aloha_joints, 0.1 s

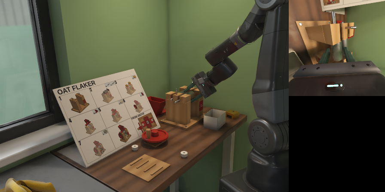R joints 4 11 109 57 24 17, 508 7 134, 71 29 -65, 60 25 76, 46. Torso joints 358. Base. Camera -449 699 503, 86 -41 -30, -44 -90 -5
[0.075, 0.194, 1.900, 1.003, 0.415, 0.295, 0.41, 0.358, 0.000, 0.000, 0.000]

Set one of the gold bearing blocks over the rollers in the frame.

[0.089, 0.134, 1.921, 0.943, 0.447, 0.354, 0.41, 0.358, 0.000, 0.000, 0.000]
